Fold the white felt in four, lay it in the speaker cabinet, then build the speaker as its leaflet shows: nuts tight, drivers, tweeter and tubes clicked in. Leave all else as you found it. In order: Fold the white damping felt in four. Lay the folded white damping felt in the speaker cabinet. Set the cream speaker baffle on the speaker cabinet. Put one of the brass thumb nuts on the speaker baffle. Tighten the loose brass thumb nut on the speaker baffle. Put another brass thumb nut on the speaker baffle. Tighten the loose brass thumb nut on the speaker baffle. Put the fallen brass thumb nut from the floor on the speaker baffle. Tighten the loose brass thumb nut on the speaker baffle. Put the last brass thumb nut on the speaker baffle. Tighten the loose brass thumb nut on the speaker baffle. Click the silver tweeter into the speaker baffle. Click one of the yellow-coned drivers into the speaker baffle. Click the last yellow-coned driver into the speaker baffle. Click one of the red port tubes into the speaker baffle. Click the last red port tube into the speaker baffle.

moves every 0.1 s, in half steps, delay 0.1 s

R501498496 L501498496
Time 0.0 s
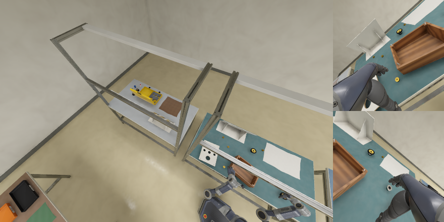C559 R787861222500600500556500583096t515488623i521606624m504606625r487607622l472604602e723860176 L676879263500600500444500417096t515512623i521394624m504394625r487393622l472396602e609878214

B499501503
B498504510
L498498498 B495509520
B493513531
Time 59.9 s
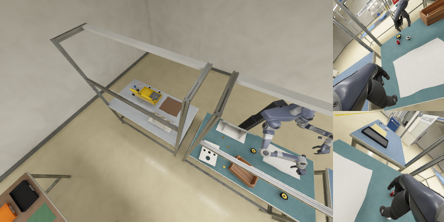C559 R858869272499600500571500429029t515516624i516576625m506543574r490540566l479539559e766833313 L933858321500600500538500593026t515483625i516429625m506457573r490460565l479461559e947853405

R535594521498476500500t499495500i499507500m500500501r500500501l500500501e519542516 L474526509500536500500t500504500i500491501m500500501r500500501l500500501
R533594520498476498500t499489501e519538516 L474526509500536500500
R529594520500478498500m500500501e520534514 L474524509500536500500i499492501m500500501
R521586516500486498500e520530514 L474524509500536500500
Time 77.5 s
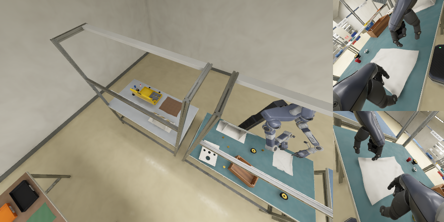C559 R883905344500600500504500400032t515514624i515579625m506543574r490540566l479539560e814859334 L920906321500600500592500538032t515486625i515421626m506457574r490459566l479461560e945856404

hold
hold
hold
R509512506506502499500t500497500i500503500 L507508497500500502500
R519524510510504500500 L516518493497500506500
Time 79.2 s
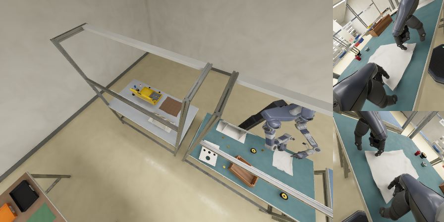C559 R889917344500599510501510401036t515511624i515581625m506543574r490540566l479539560e815861337 L925917318493600497592507538032t515486625i515421626m506457574r490459566l479461560e943858401

R499502496490500498500 L498502502
R498504502482500499500 L498504502
R497506506478500500500i499502500 L500506502
R497506506480500500500 L498506502
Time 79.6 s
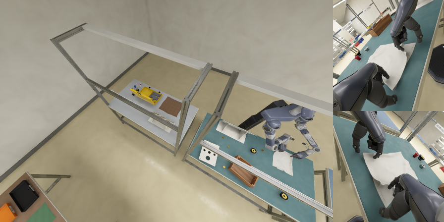C559 R889918342500600503501503400037t515511624i515582625m506543574r490540566l479539560e816860337 L925917318493600497592507538032t515486625i515421626m506457574r490459566l479461560e942859401

R499504506488500500500
Lt500501500
Ri501499500
hold
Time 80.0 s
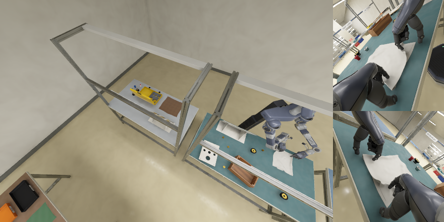C559 R889918342500600493501493400037t515512624i514583625m506543574r490540566l479539560e819860339 L925918319494600497592507538032t515486625i515421626m506457574r490459566l479461560e942859401

R498504500t501504500i501496500 Lt500496500i500504500
R497504495t501505500i500495500 L496502499t500495500i500505500
R497504493498498500500i500495500 L492502499500498502500i500505500
R498504491i500495500 L490502498t500495500i500506500
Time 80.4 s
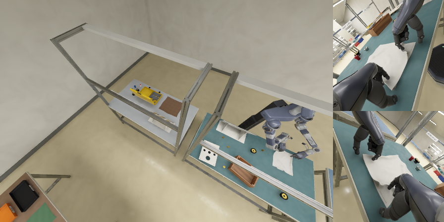C559 R889918342500600494501494400036t514511624i515579625m506543574r490540566l479539560e818860338 L924918318494600497592507538031t515487625i515424626m506457574r490459566l479461560e942859401

R496504489498502502500i500495500 L488502498500500502500i500506500
R496504489496502501500t501506500i500495500 L489502496i500506500
R496504489t501502500i500495500 L489502496497500504500t501499500i500506500
R496504489i500495500 L490502498i500506500
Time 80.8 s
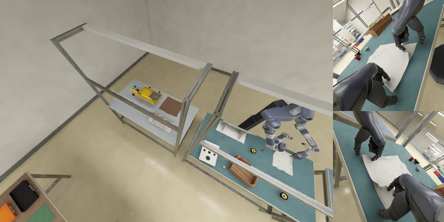C559 R889918341500600493502493400036t515507624i515573625m506543574r490540566l479539560e818860338 L923918318493600497592507539028t515487625i515431626m506457574r490459566l479461560e942859401

R498504489t500502500i500495500 L490502498499502504500i500506500
R498504489496500501500t500503500i500495500 L490502498499502504500t500498500i500506500
R498504491494500501500i500495500 L488502498497500504500t500498500i501506500
R496504491t501504501i500495500 L488504498497500506500t500498500i501506500
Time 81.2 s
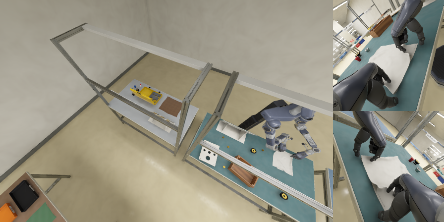C559 R889918339500600492502492400038t515502624i515568626m506543574r490540566l479539560e818860338 L922918317492600496592509538029t515492625i515438626m506457574r490459566l479461560e941859400

R496504489494502499500t501504501i500495500 L488504498t500499500i501506500
R496506489494502499500t500504501i500495500 L488504498499500506500t500498500i500506500e498500498
R496506491494500501500t500503500i500495500 L488504498497500508500t500498500i500506500e498500500
R496506491492500501500t500503501i500494500 L490504498496500509500t500497500i500505499
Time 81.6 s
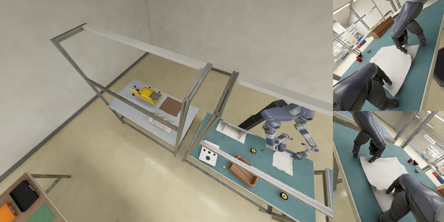C559 R889918338501599490501490401040t515498624i516562626m506543574r490540566l479539560e818860337 L921917317489599495592512538031t515497624i516445626m506457574r490459566l479461560e941860400

R498506491490502500500t500503501i500494500 L490506498t500490500i501507497m500500499l500500499
R496508489490502500500t500503501i501494500 L488506498499500506500t500481500i502512495m500500497r500500497l500500497
R496508491492500501500t501503501i501494500 L486506497t501471498i503516493l501500497
R496508491t501504501i501494499 L484506497t501470498i502512494m500500497r500500497
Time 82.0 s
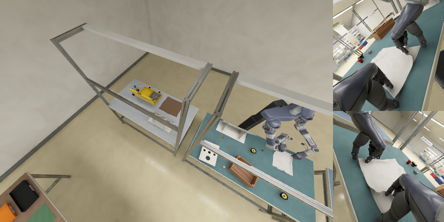C559 R889917336501599486501486401042t514492623i516555626m506543574r490540566l479539560e818859338 L920917316486599494591515539023t515496624i519460622m506457572r490459564l478461558e941860400

R496508491494500501500t501504501i501494498 L484506497497502504500t502473496i502509495m500500497r500500497l501499498
R496508491t501506502i500498500 L490502498t501482496m500500497l500500498
R496508491t501513503i501495499m500500499r500500499l500501499 L490502498m500500497r500500497l500500498
R496508491t501522504i502490496m500500497r500500497l500500498 L490502498t501482496m500500497r500500497l500500498
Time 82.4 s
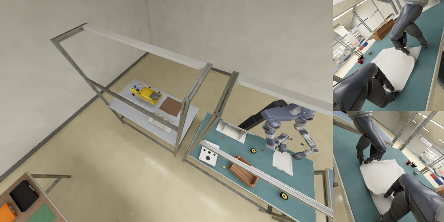C559 R889917335501599485501485401044t514487622i517549625m506543574r490540566l479539560e818859337 L918918316485599493591516538002t515478624i520465619m506457569r490459561l479460555e940860400

R496508491t501530504i503483492l501500497 L490502498t501482496m500500497l500499498
R496508489t501531504m500500497r500500497l501500497 L489502496t501481496m500500497r500499497l500499498
R495508485m500500497r500500497 L489502496t501480496m500500497l500499498
R495510485i500499499m500500497r500500497l500500497 L491502496m500499498
